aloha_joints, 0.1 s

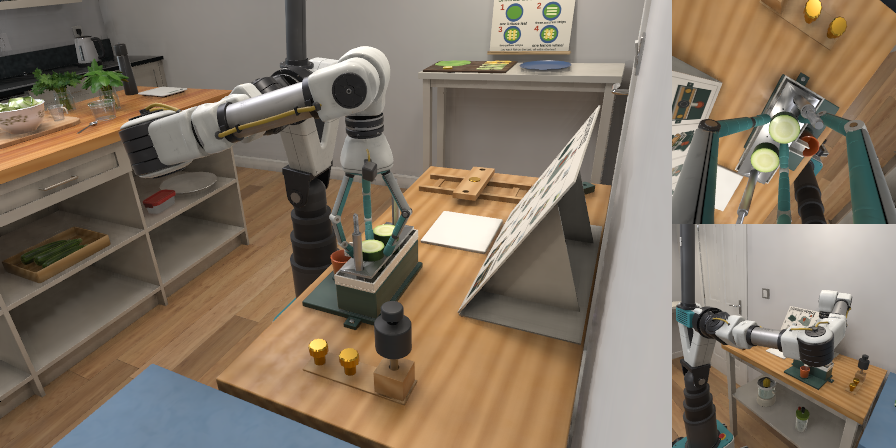R joints 139 84 -118 101 -83 104 17, 432 -454 109, 0 0 -100, -100 0 0, 48, tips 0 -30 199, 27 16 199, -26 15 200. Torso joints 270. Base. Camera 786 -1133 539, -47 76 -44, 87 49 -8
[2.433, 1.467, -2.053, 1.771, -1.453, 1.820, 0.297, 0.28, 0.000, -0.030, 0.199, 0.027, 0.016, 0.199, -0.026, 0.015, 0.200, 0.270, 0.000, 0.000, 0.000]

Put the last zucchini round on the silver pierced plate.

[2.448, 1.453, -2.032, 1.756, -1.438, 1.854, 0.298, 0.34, 0.000, -0.038, 0.199, 0.034, 0.020, 0.199, -0.033, 0.019, 0.200, 0.270, 0.000, 0.000, 0.000]
